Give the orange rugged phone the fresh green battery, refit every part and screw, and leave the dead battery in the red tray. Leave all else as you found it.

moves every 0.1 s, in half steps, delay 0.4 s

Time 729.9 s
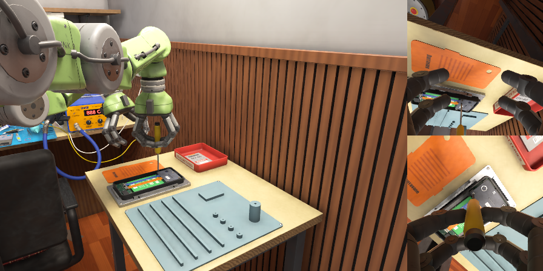C520 R468573434500600500600500493011t517486630i518513631m482506630r482494630e455509357 L443581466534590474561500579060t518538638i518462639m482461639r482538639e396538411

Ri504486492
Ri504486492
R500500498t500509495i504486492
R500504500i504486492
R500504498i504486492
R500504498i504486492
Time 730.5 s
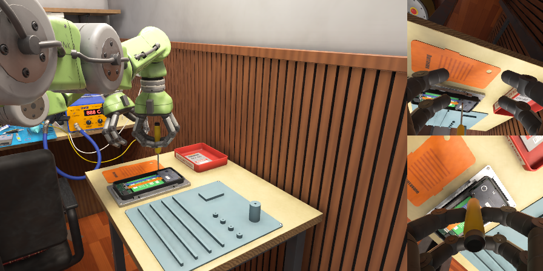C520 R468573434500600500600500493011t518486630i518513631m482506630r482494630e455509357 L443581466534590474561500579060t518538638i518462639m482461639r482538639e396538411

R500504496i504486492
R498504496i504486492
Ri504486492
Ri504486492
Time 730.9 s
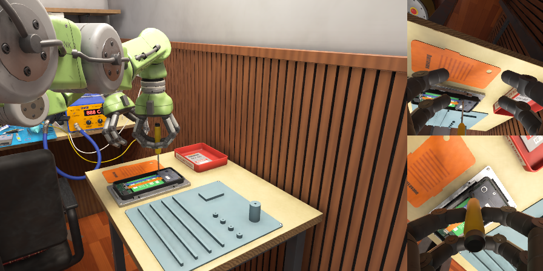C520 R468573434500600500600500493011t518486630i518513631m482506630r482494630e455509358 L443581466534590474561500579060t518538638i518462639m482461639r482538639e396538411

R500502496i504486492
Ri504486492
R500500496i504486492e502506504 Le502512506
R500496496i504486492e500506504
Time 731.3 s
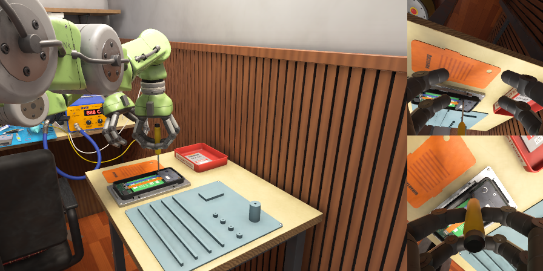C520 R468574435500600501600500493011t518486630i518513631m482506630r482494630e455510357 L443581466534590474561500579060t518538638i518462639m482461639r482538639e396538411

R500490496i504486492
R500488496i504486492
R500492494i504486492
Ri504486492
Ri504486492
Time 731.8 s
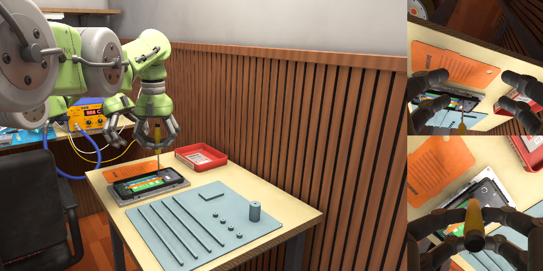C520 R468574435500600501600500493011t518486630i518513631m482506630r482494630e455511358 L443581466534590474561500579060t518538638i518462639m482461639r482538639e396540411

Ri504486492
Ri504486492
Ri504486492
Ri504486492
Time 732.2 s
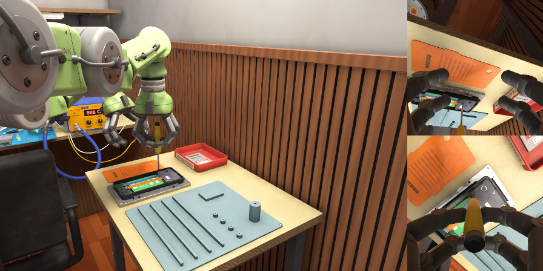C520 R468572434500600500600500493011t518486630i518513631m482506630r482494630e455510357 L443581466534590474561500579060t518538638i518462639m482461639r482538639e396540411

Ri504486492
Ri504486492
Ri504486492
Ri504486492
Ri504486492
R498502494i504486492
R498504492i504486492
R498504494i503486492
R500504496i503486492
R500506496i503486492
Ri503486492
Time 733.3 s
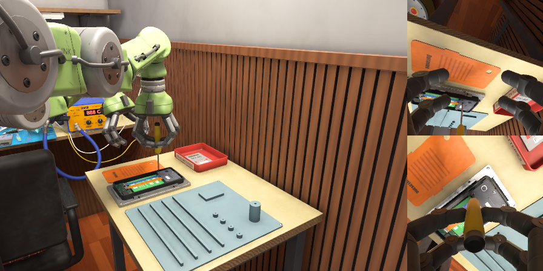C520 R468573434500600500600500493011t518486630i518513631m482506630r482494630e455511357 L443581466534590474561500579060t518538638i518462639m482461639r482538639e396540411

Ri503486492
Ri503486492
Ri503486492
Ri503486492
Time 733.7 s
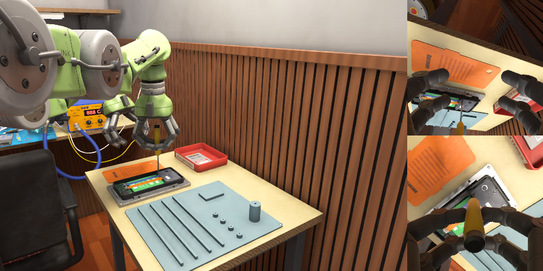C520 R468574434500600501600500493011t518486630i518513631m482506630r482494630e455511357 L443581466534590474561500579060t518538638i518462639m482461639r482538639e396540411

R498500496500506500500i503486492
R492500494500526500500i503486492
R488500494498552500500i503486492
R484500498498576500500i503486492
R482500502500594500500i503486492
R484500506500600500500i503486493
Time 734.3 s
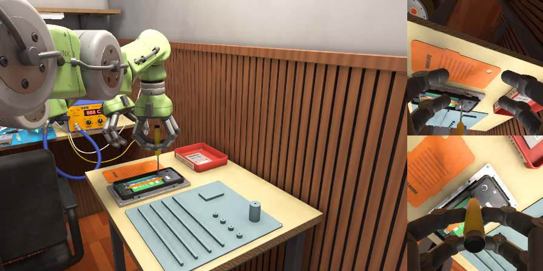C520 R467574433500600501599500489011t518486630i518513631m482506630r482494630e455512357 L443581466534590474561500579060t518538638i518462639m482461639r482538639e396540411

R486500508500600500500i503486493
R490500510500600500500i503486492
R492500512500602500500i503486492
R494500514500602500500i503486492
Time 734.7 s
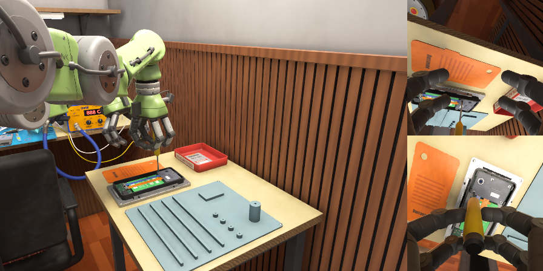C520 R464574434500600500576500435011t518486630i518513631m482506630r482494630e454514357 L443581466534590474561500579060t518538638i518462639m482461639r482538639e396540411

R496500514500602500500i503486492
R500500514502602500500i503486492
R504500512502596500500i503486492
R506500508500578500500i503486492
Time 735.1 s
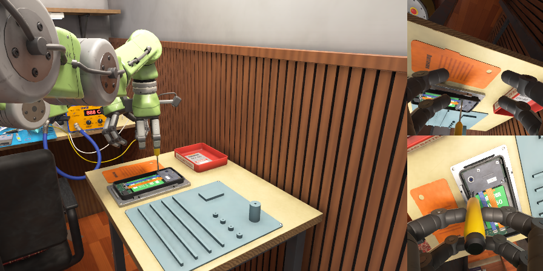C520 R462574437500600499513499401011t518486630i518513631m482506630r482494630e453514360 L443581466534590474561500579060t518538638i518462639m482461639r482538639e396540411

R504498504500554500500i503486492
R502496500500518500500i503486493
R498494496500492500500i503486492
R498492494502488502500i503486492
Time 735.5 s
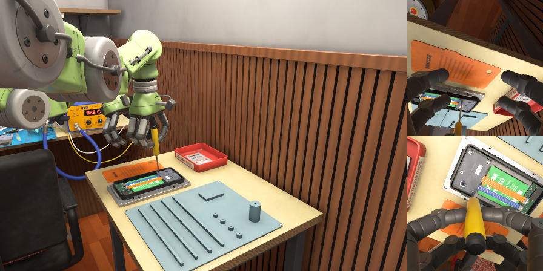C520 R462574440500600500445500417011t518486630i518513631m482506630r482494630e453514363 L443581466534590474561500579060t518538638i518462639m482461639r482538639e396540411

R498492496i503486492
Ri503486492
Ri503486492
Ri503486492
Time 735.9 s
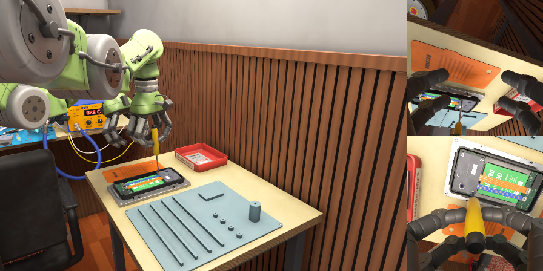C520 R462574441500600499436500423011t518486630i518513631m482506630r482494630e453513364 L444581466534590474561500579060t518538638i518462639m482461639r482538639e396540411

R500496496i503486492
Ri503486492
Ri503486492
Ri503486492
Ri503486492
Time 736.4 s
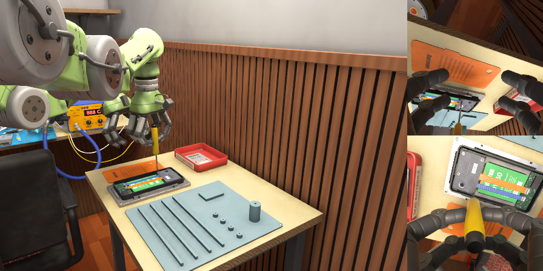C520 R462573441500600500437500422011t518486630i518513631m482506630r482494630e453513364 L443581466534590474561500579060t518538638i518462639m482461639r482538639e396540411

Ri503486492
R502500496500496498500i503486492
R504500496500494498500i503486492
R502500496i503486492
R500502496i502486492
R500504496i502486492
R500504496i502486492
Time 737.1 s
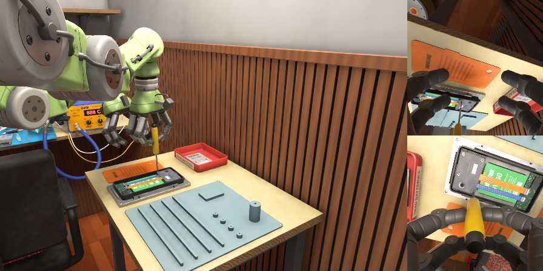C520 R463573441500600500438500422011t518486630i518513631m482506630r482494630e453513363 L443581466534590474561500579060t518538638i518462639m482461639r482538639e396540411

Ri502486492
Ri502486492
Ri502486492
Ri502486493
